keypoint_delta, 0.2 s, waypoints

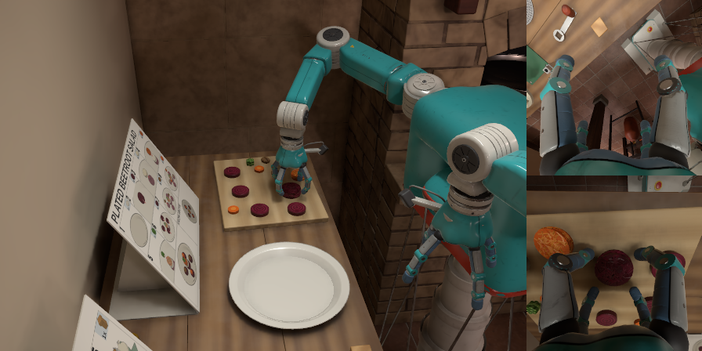R 80 789 1180, 1 100 0, -62 1 -79, 74, tips 0 -44 123, 44 0 123, 0 43 123, -43 0 123. L 298 558 595, 0 100 0, -24 0 97, 126, tips 0 73 123, 73 0 123, 0 -73 123, -73 0 123. Base. Camera 835, 0 54 84, 100 0 0

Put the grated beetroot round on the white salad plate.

R500509501t500500500i501500500m500500500r500500500 B500500500
